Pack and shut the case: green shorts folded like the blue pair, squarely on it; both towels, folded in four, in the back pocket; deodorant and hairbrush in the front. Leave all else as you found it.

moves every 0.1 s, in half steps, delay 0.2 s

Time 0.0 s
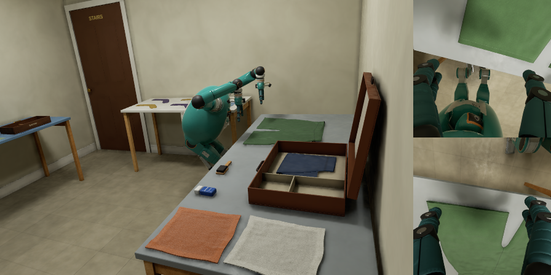C518 R544642768501600500519500598126t500425646i512574647m488574647e474603748 L596633849500600500481500402126t500575645i512426647m488426647e599589922

hold
B500499501
B500496504
B500493508
B499489512
B499485516
B499482520
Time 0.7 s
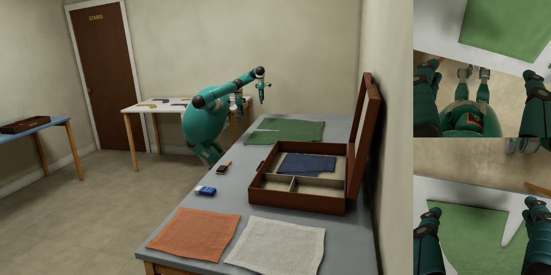C518 R545642767501600500518500598126t500425646i512574647m488574647e475603746 L596633849500600500483500402126t500575645i512426647m488426647e599589922

B499479524
B499476527
B499473530
B499470533
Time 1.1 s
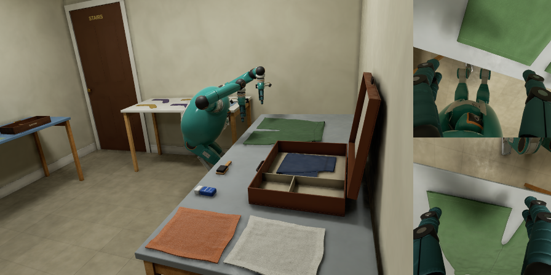C518 R550642763501600500513500599126t500425646i512574647m488574647e482603738 L596633848500600500488500401126t500575645i512426647m488426647e594589921

B500468535
B500466537
B499464539
B499463541
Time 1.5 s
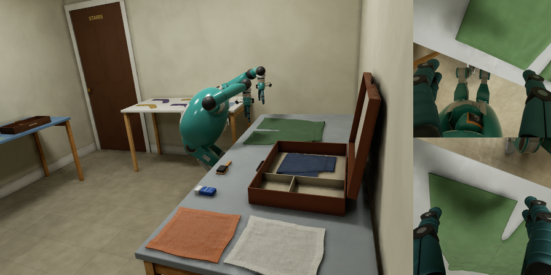C518 R559642757501600500503500600126t500425646i512574647m488574647e494603725 L597633846500600500498500400126t500575645i512426647m488426647e588589918

B499462542
B499462543
B499462543
B500461543
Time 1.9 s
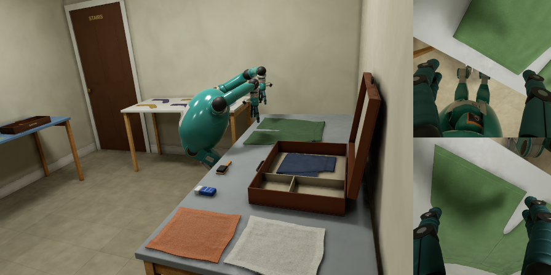C518 R571642750501600500490500600126t500425646i512574647m488574647e510603711 L598633843500600500510500401126t500575645i512426647m488426647e580589914

B500461542
B499463541
B499464540
B499465539
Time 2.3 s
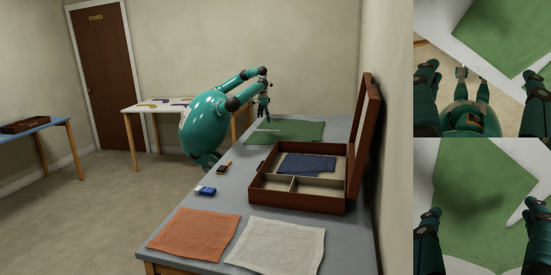C518 R585642745500600500478500597126t500425646i512574647m488574647e530603698 L599633840500600500523500403126t500575645i512426647m488426647e572589909

B499467537
B499469534
B499471532
B499474529
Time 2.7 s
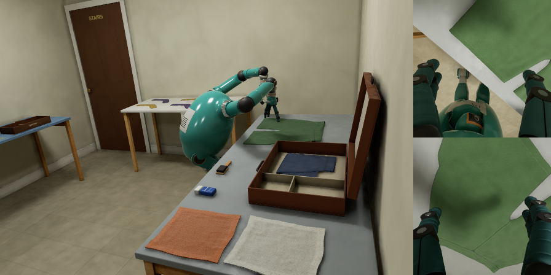C518 R598642742500600501466500594126t500425646i512574647m488574647e548603689 L601633838500600500535500406126t500575645i512426647m488426647e566589903

B499477526
B500480522
B500483519
B499487515
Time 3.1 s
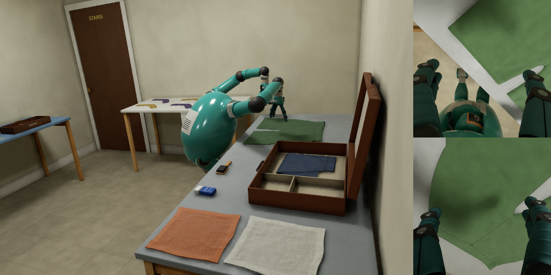C518 R607642741500600501458500591126t500425646i512574647m488574647e563603683 L602633837500600500543500410126t500575645i512426647m488426647e562589898

B499490511
B500494507
B500497503
hold
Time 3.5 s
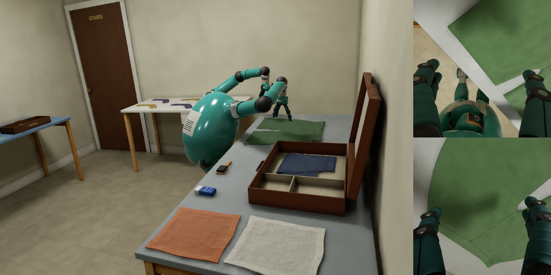C518 R613642741500600501454500589126t500425646i512574647m488574647e571603681 L603633836500600500547500412126t500575645i512426647m488426647e559589896

hold
hold
hold
hold
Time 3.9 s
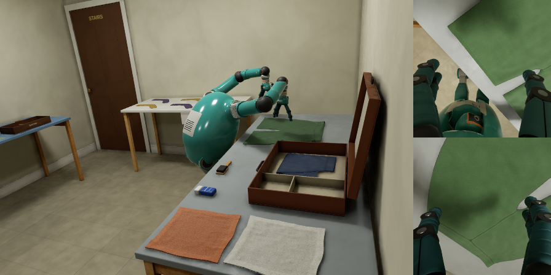C518 R613642741500600501453500588126t500425646i512574647m488574647e572603681 L603633836500600500548500412126t500575645i512426647m488426647e559589895

R502500501502498501500
R504502500504496502500
R506502500506496500500e501510498
R506502500506496500500
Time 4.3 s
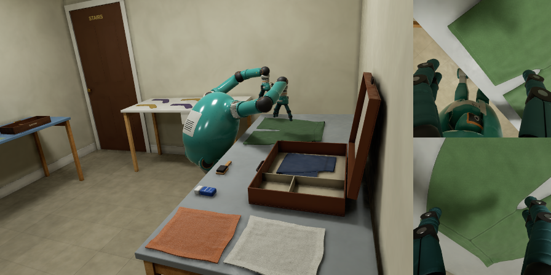C518 R614642741500600502452499588126t500425646i512574647m488574647e572604681 L603633836500600500548500412126t500575645i512426647m488426647e559589895

R507502499506494500500e502516496
R509504499508494501500
R513504501510492502500e502516496
R513506501510492502500e503518497
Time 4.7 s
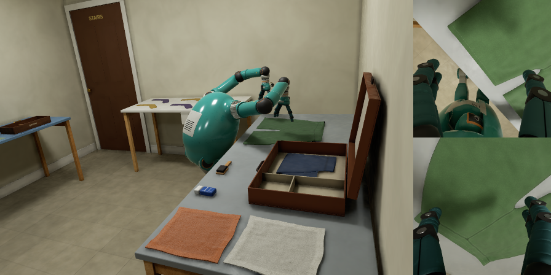C518 R615642741499600506449494586126t500425646i512574647m488574647e572606680 L603633836500600500548500412126t500575645i512426647m488426647e559589895

R514506502511490500500e505522498
R514506502513488501500e505522498
R516508503515488500500e503524497
R520510504515488500500e507526499
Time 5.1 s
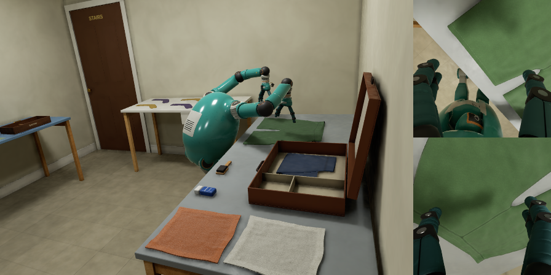C518 R618643741497599514443487581126t500425646i512574647m488574647e573610679 L603633836500600500548500412126t500575645i512426647m488426647e559589895

R522510505515486500500e511528500
R521510507518484499500e511534500
R523510507519484497500e509534499
R524512510519482497500e514532504
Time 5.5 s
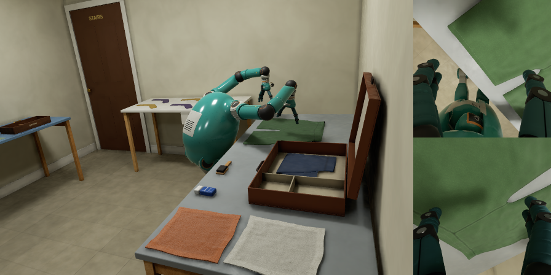C518 R622645742495597525435478573126t500425646i512574647m488574647e575615679 L603633836500600500548500412126t500575645i512426647m488426647e559589895

R528514512520480498500e517534505
R529514514520480498500e519538506
R530514517521480496500e520534509 Le501498498
R531518519522480494500e521536511 Le499502502
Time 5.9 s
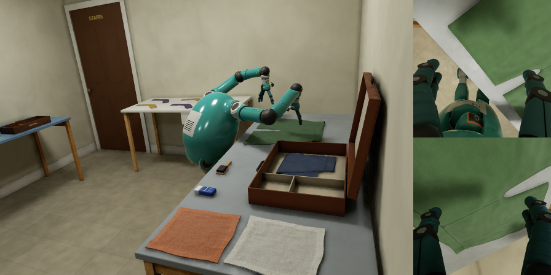C518 R628648745492592539425469559126t500425646i512574647m488574647e577623679 L603632836501600500548500412126t500575645i512426647m488426647e559589895

R532516522523478492500e524536515
R532516527521476491500e526534515
R533516529521476491500e531534519
R535516534522476490500e534534523
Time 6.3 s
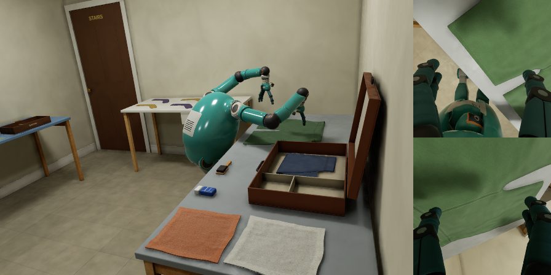C518 R635651750489585552416464540126t500425646i512574647m488574647e582631682 L603633836500600500548500412126t500575645i512426647m488426647e559589895

R536516539523476488500e535532525
R537516542523476488500e536530528
R536514543521476487500e539526532
R534512547520476484500e537520531
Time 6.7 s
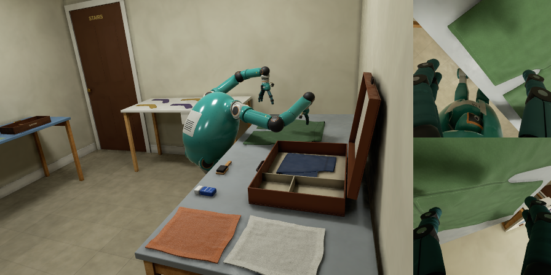C518 R642655758484577562407467518126t500425646i512574647m488574647e590638687 L603633836501600500548500412126t500575645i512426647m488426647e559589895

R535510551520474483500e538516533
R536508554519474482500e544514540
R535506556517474481500e543510542
R532504557517476481500e541504541
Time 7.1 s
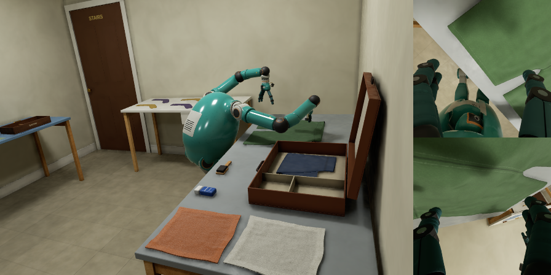C518 R650657768480569570403477495126t500425646i512574647m488574647e598642694 L603633836500600500548500412126t500575645i512426647m488426647e559589895

R532500559517476481500e540500543
R532498559514476478500e542496546
R532496559512476477500e538488544
R528494557512476477500e536484543
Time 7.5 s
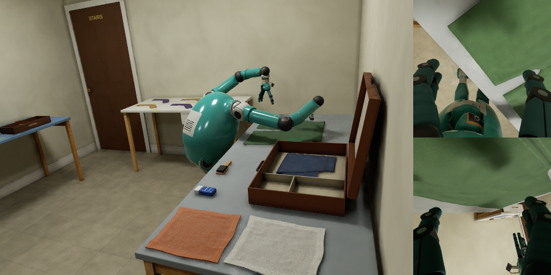C518 R657658781475564573404493474126t500425646i512574647m488574647e608643703 L603633836500600500548500412126t500575645i512426647m488426647e559589895

R527494555507478477500e535482545
R527496548503478477500e530478543
R526498541500480478500e532472544
R525500534496480479500e526470541
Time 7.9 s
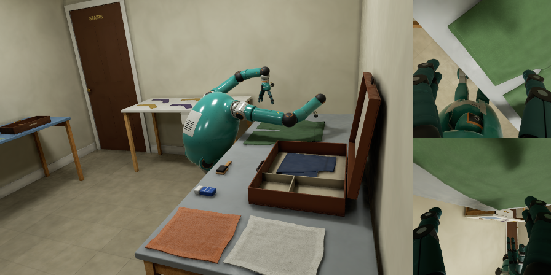C518 R663657793473563572410511457126t500425646i512574647m488574647e616640713 L603633836500600500548500412126t500575645i512426647m488426647e559589895

R523504527491482479500e526470541
R524504521486482481500e522466542
R523504512484482482500e522462542
R524502504482484481500e519464538
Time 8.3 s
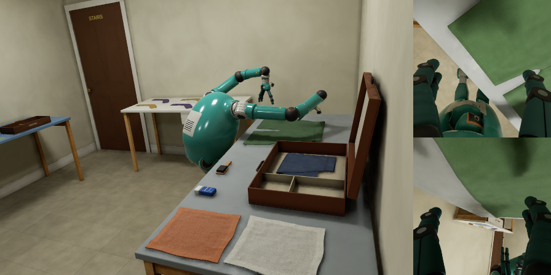C518 R669658800473571565421522443126t500425646i512574647m488574647e622634723 L603633836500600500548500412126t500575645i512426647m488426647e559589895

R524504499479484483500e513464536
R525500497478486484500e512462538
R526498494477486484500e512460540
R525496491477486482500e509462534
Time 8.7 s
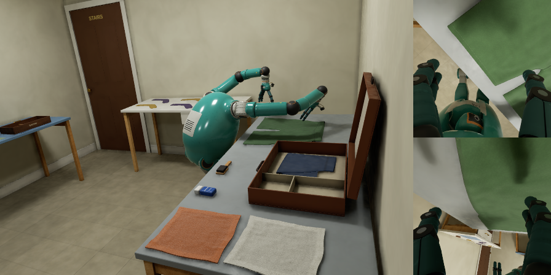C518 R674658800475583551432522430126t500425646i512574647m488574647e626626732 L603633836500600500548500412126t500575645i512426647m488426647e559589895

R524492489479486483500e504464528
R523492486480486485500e504466528
R523488486480486485500e503466529 Le501500498
R523488488480488485500e503470529
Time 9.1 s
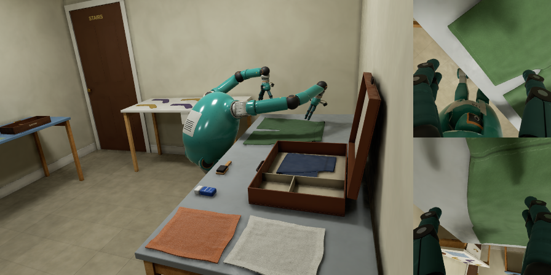C518 R680657798481592534442517420126t500425646i512574647m488574647e628618739 L603633836500600500548500412126t500575645i512426647m488426647e559589895

R523484486482490486500e502470527
R521482485482490486500e501470524
R520482484483490489500e499474523
R517480485485492489500e499476519
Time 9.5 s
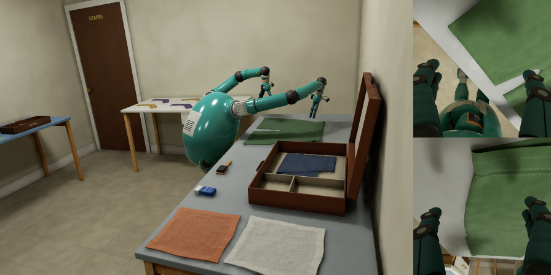C518 R685654794488597519451511413126t500425646i512574647m488574647e628611745 L603633836500600500548500412126t500575645i512426647m488426647e559589895

R515482485487494490500e498476514
R514482487489494491500
R512482488490494494500
R510484491492496494500
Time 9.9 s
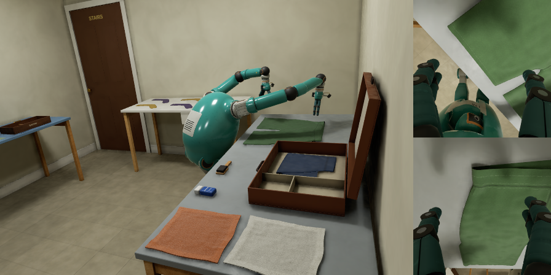C518 R688650791495600508457505410126t500425646i512574647m488574647e628606749 L603633836500600500548500412126t500575645i512426647m488426647e559589895

R508488492492498494500
R505490493493498495500
R504492495
R502496496498498499500
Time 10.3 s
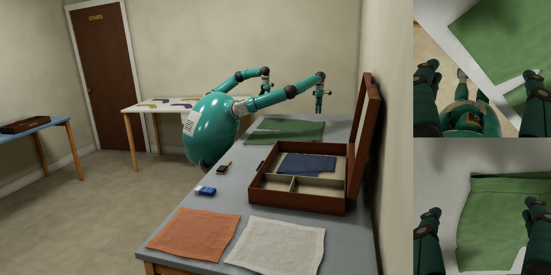C518 R691647788499600501460501409126t500425646i512574647m488574647e627604752 L603633836500600500548500412126t500575645i512426647m488426647e559589895

R500500500
hold
hold
R500504500t500502500i500498500m500498500 L502508505500510500500t500497500i500503500m500503500
R500508500t500511500i500489500m500489500 L503518512500518500500t500489500i500511500m500511500
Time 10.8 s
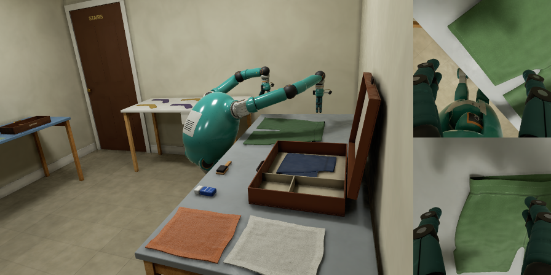C518 R691646788500600500461500408126t500425646i512574647m488574647e627603752 L603633836500600500548500412126t500575645i512426647m488426647e559589895

R500510500t500512500i500488500m500488500 L506522516500520500500t500488500i500512500m500512500
R498510499t500510499i500489499m500489499 L506520516500522500500t500490500i500511500m500511500
R499510497t500507499i500490499m500490499 L505520515500522500500t500493500i500511500m500511500
R501510498t500506500i500489500m500489500 L505520515500522500500t500494500i500511500m500511500
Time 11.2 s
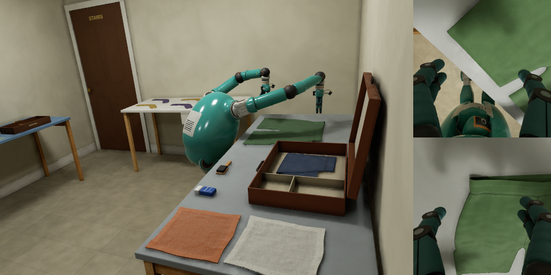C518 R691648788500600500461500408112t500435646i512564647m488564647e627604752 L604636838500600500538500408112t500565646i512436647m488436647e560591897

R500508500t500506500i500488500m500488500 L505522515500522500500t500495500i500511500m500511500
R500508500t500506500i500488500m500488500 L505522515500522500500t500494500i500511500m500511500
R501510498t500508500i500488500m500488500 L505520515500522500500t500493500i500511500m500511500
R499510497t500508500i500488500m500488500 L505520515500522500500t500492500i500511500m500511500
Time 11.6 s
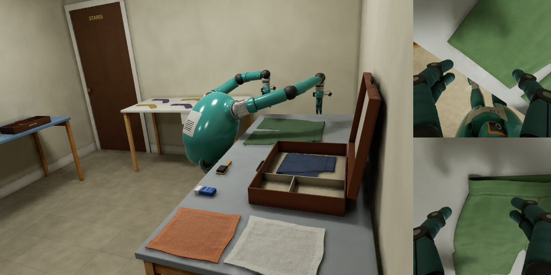C518 R691650788500600500461500408091t500443646i512551647m488551647e627604751 L605640842500600500522500402091t500557646i512449647m488449647e560595900

R498510499t500509500i500495500m500495500e498494495 L505520515500520500500t500491500i500510500m500510500
R498510499t500509500i500495500m500495500e500498496 L505520515500520500500t500491500i500505500m500505500
R500508500t500509500e498502495 L505520515500522500500t500491500i500504500m500504500
R501510498t500509500i500497500m500497500 L507522514500522500500t500491500
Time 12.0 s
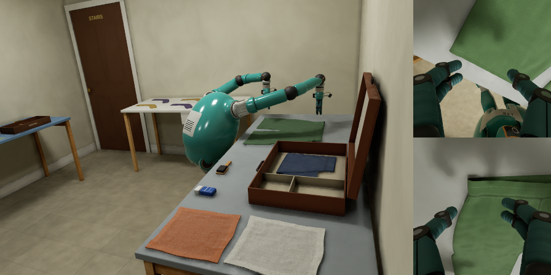C518 R691652787500600500461500408068t500452646i512538647m488538647e627604750 L606645845500600500506500400069t500548646i512462647m488462647e560599902

R500510500t500507499i500493499m500493499 L505522513500522500500t500498499i500504499m500504499
R498510499t500502500i500499500m500499500 L505520515500522500500t500487498i500512498m500512498
R498508499t500509499i500494499m500494499 L505520515500522500500t500495499i500503499m500503499
R500508500t500501500i500502500m500502500 L505520515500520500500t500499500i500496500m500496500
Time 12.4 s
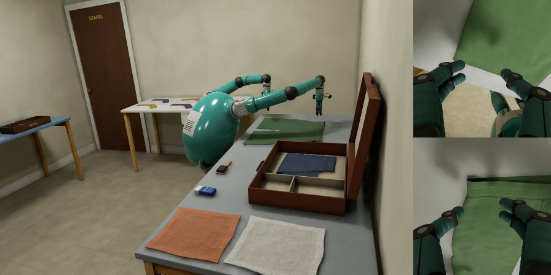C518 R691654787500600500461500408054t500463645i512534646m488534646e627605749 L607649848500600500489500401055t500538646i512466647m488466647e559602904

R501510498 L505520515500520500500
R501510498 L506522516500522500500i500496501m500496501
R500510500 L506522516500522500500
R500510500 L505520513500520500500
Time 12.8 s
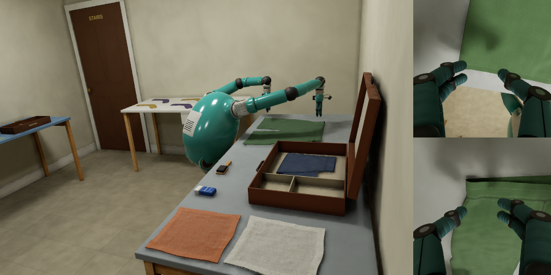C518 R690656787500600500461500408049t500466645i512533646m488533646e628606748 L608654851500600500474500404050t500534645i512467646m488467646e559605907

R499512497 L503520508500512500500
R499516497 L501522503
R500518500 L498522499
R501518503 L498522499
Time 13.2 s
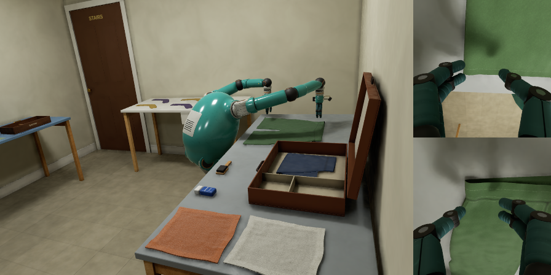C518 R690658787500600500461500408052t500465645i512534646m488534646e628607747 L609658854500600500461500408052t500535645i512466647m488466647e559608908

R499518502 L500522500
R500518500 L500522500
R501518498 L500522500
R500518500 L500520500
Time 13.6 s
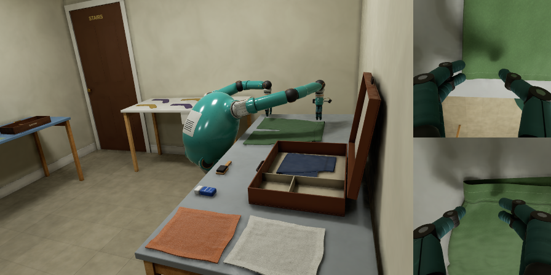C518 R690662787500600500461500408052t500465645i512534646m488534646e628608747 L609663854500600500461500408052t500535645i512466647m488466647e559611909

L500512500
R500504500
hold
hold
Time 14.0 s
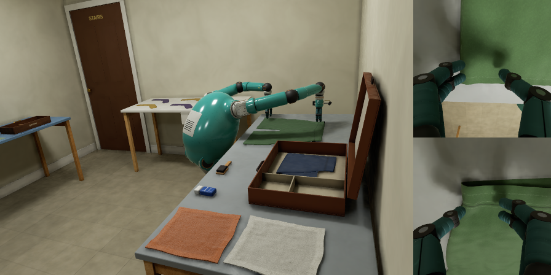C518 R690666787500600500461500408052t500465645i512534646m488534646e628610746 L609667854500600500461500408052t500535645i512466647m488466647e559613909

R500512500 L499510497
R500524500 L499518497
R500530500 L499524497
R500526500 L499522497
R500520500 L499518497
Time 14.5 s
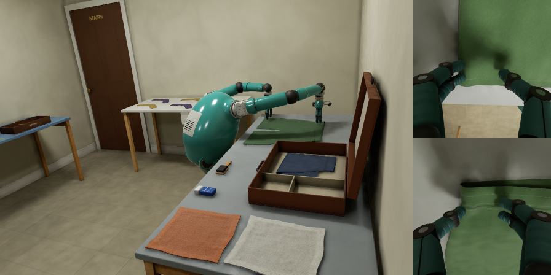C518 R690668787500600500461500408052t500465645i512534646m488534646e628611746 L609669854500600500461500408052t500535645i512466647m488466647e559614909

R500512500 L499510497
R499510502 L500508500
R500508500 L500510500
R500506500 L500510500
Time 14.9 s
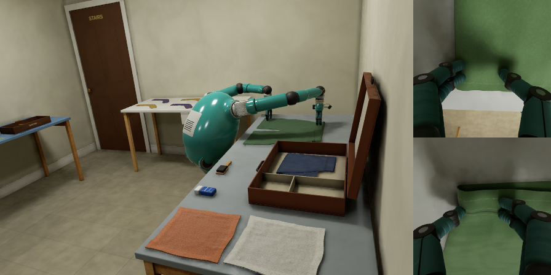C518 R691673787500600500461500408052t500465645i512534646m488534646e628613746 L609673853500600500461500408052t500535645i512466647m488466647e559616909

Ri500501501
Rm500501501 Li500499500
Lm500499500
Rt500504501i500496501m500496501 Lt500496500i500504500m500504500
R499506497i500495500m500495500 L499508497t500495500m500505500
Rt500505500i500495500m500495500 L497506497i500505500
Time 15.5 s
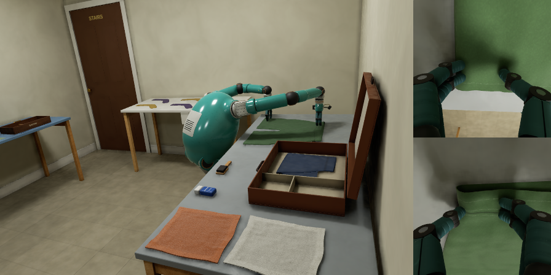C518 R690673787500600499461500408052t500465645i512534647m488534647e629613746 L609673853501600501461501408052t500535645i512466646m488466646e559616909

R500506496t500506500i500495500m500494500 L497506497t500495500i500505500m500505500
R500506496t500506500i500495500 L499506497t500495500m500504500
R500506496t500505500i500495500m500495500 L498506495i500504500m500504500
R500506496t500506500i500495500m500494500 L498506495t500495500i500504500m500504500
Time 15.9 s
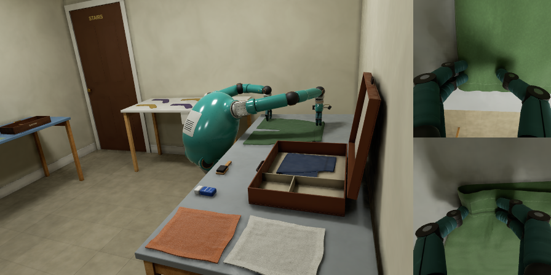C518 R690673786500600499461499408041t500471646i512529647m488529647e628613745 L609673853500600500461500408043t500530645i512470646m488470646e560616909

R500506496t500506500i500495500 L497506497i500504500m500504500
R500506496t500506500i500495500m500494500 L497506497t500496500i500504500m500504500
R500506496t500506500i500495500m500494500 L497506497t500496500i500504500m500504500e501494498
R498506495t500506499i500495500m500494499 L497506497t500496500i500504500m500504500
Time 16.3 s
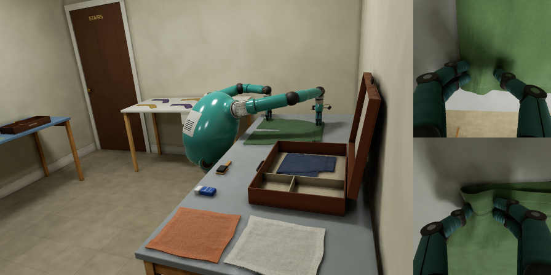C518 R690673785500600499461500408031t500477646i512525646m488524647e628613744 L608673852500600500461500408035t500526645i512474646m488475646e560616908

Rt500506499i500495500m500494499 L499506497t500496500i500504500m500504500
R500506496t500506500i500495501m500494500 L499506497t500496500i500504500m500504500
R500506496t500505500i500496500 L497506497t500496500i500504500m500504500
R500506496t500505500i500495500m500495500 L498506495t500496500i500504500
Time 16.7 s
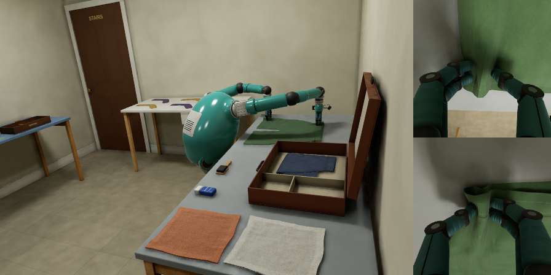C518 R689673784500600500461500408019t500483646i512520646m488519646e628613742 L608673851500600500461500408027t500522645i512478646m488479646e560615908

R500506496t500506500i500495500m500494500 L498506495t500496500i500504500m500504500
R500506494t500506500i500495500m500494500 Lt500496501i500504501
R500506494t500506499i500495500m500494500 L497506497t500496501i500504501m500504501
R500506494t500507499i500495500m500494499 L497506497t500495500i500505500
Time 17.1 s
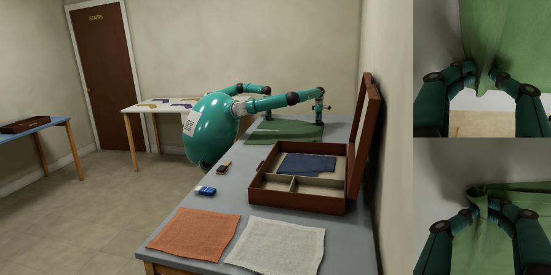C518 R689673784500600500461500408009t500488646i512515647m488514647e628613741 L607673850500600500461500408018t500518645i512482646m488483646e560615908

R500506494t500503499i500495500m500493499 L497506497t500494499i500506499m500504500
R500506494t500502499i500494500m500493499 L497508497t500494500i500506500m500506500
Ri500494499m500493499 Lt500494500i500505500
R502508496i500493499m500493499 Lt500494500i500505500m500505500
